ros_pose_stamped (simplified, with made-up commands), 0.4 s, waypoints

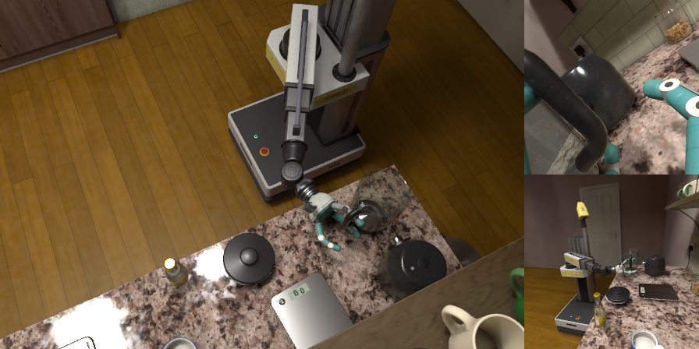R 309 748 90, -21 97 6, 35 14 -93, 103, tips 0 -68 147, 38 22 147, -57 33 147. Camera 720 966 1268, -21 -38 -90, -90 44 3
pose: {position: {x: 0.3092, y: 0.7477, z: 0.0903}, orientation: {x: -0.654, y: -0.201, z: -0.060, w: 0.727}}
gripper: {position: 0.1027}
thumb: {thumb_x: 0.0000, thumb_y: -0.0678, thumb_z: 0.1467}
index: {index_x: 0.0382, index_y: 0.0221, index_z: 0.1468}
middle: {middle_x: -0.0572, middle_y: 0.0332, middle_z: 0.1472}

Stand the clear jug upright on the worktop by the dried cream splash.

pose: {position: {x: 0.3300, y: 0.6926, z: 0.0969}, orientation: {x: -0.634, y: -0.238, z: -0.107, w: 0.728}}
thumb: {thumb_x: 0.0000, thumb_y: -0.0673, thumb_z: 0.1474}
index: {index_x: 0.0378, index_y: 0.0219, index_z: 0.1467}
middle: {middle_x: -0.0574, middle_y: 0.0329, middle_z: 0.1465}
